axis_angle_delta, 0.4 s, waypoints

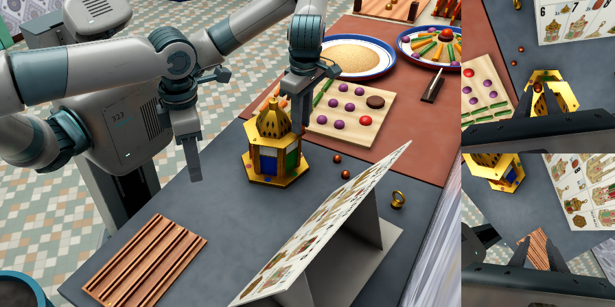R 467 -96 240, 0 0 -100, 82 -58 0, 42. L 508 239 153, -1 0 -100, 1 -100 0, 28. Base. Camera 939 -449 794, -53 52 -67, 75 66 -8

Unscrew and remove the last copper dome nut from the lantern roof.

right position: 0.0 0.0 0.0; rotation: -0.45 0.15 0.88 0.3
left position: 0.0 -0.1 -0.1; rotation: -0.04 -0.02 1.00 9.6; gripper: 1.6
base: 0.0 0.0 0.0
